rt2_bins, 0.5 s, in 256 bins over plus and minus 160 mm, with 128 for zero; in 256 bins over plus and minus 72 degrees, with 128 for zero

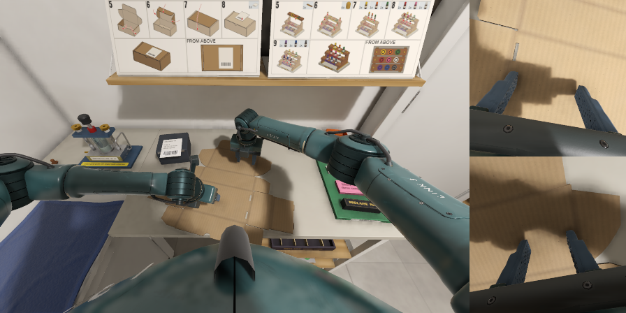R 590 -46 27, 14 -4 -99, -25 -97 0, 50. L 429 101 25, 43 -10 -90, -25 -97 -1, 80. Base. Head 0 46. Camera 109 0 544, 70 0 -72, 0 -100 0

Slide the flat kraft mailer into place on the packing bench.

0 128 126 115 128 128 136 139 116 109 113 128 127 136 70 128 128 128 128 128
